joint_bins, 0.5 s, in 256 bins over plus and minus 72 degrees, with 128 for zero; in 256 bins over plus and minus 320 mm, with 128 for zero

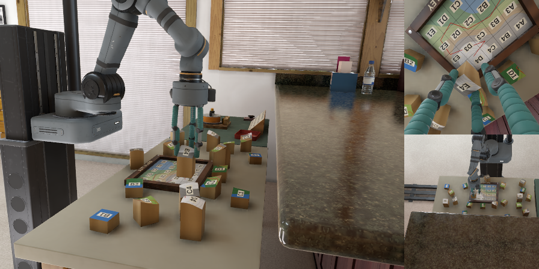R joints 23 -13 15 117 -15 56 -26, 503 -115 109, -1 0 -100, -1 100 0, 52. Torso joints 677. Base. Camera 726 -951 361, -21 95 -23, 97 22 4

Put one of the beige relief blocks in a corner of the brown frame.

128 128 130 130 131 121 130 25 128 128 128 128
